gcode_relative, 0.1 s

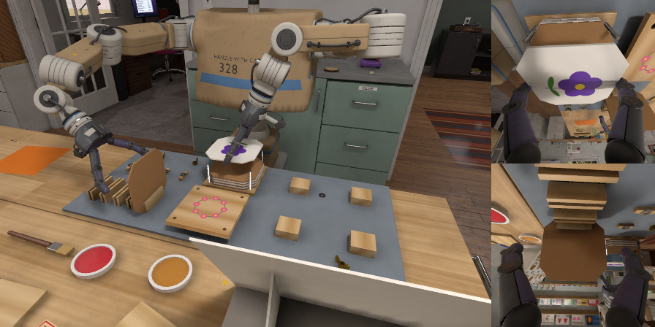R 554 -163 98, 0 73 -68, -100 1 0, 126, tips 0 -86 139, 0 85 140. L 373 55 110, 0 -39 -92, 100 0 0, 126, tips 0 77 145, 0 -76 145. Base. Camera 1062 298 482, -83 -26 -50, -30 95 0

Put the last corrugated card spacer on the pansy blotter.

T1 G91 G1 X-0.5 Y0.6 Z0.0
T2 G91 G1 X0.3 Y0.3 Z-0.1 A0.0 B0.0 C0.0 S121.3
